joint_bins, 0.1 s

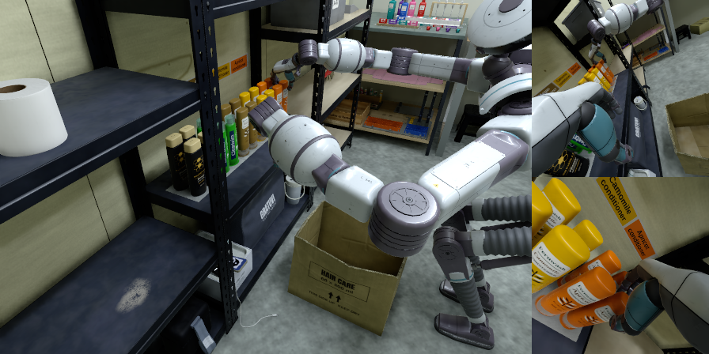R joints 123 37 -75 79 33 -77 37, 1035 -296 781, 14 -43 -89, 99 -2 17, 46, tips 22 25 153, 30 91 155, 6 91 154. L joints 110 65 -62 98 112 -64 -44, 778 295 758, 5 -14 -99, -35 92 -15, 74, tips 21 -11 153, 30 -105 155, 6 -105 155. Torso joints 166. Base. Camera 350 1212 1339, 38 -74 -55, -89 -46 0

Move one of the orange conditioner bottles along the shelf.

129 128 129 128 129 127 127 101 128 128 128 128 129 128 128 129 128 128 128 128 128 128 128 128 159 128 128 128 128 128 128 128 128 128 128 128 128 128
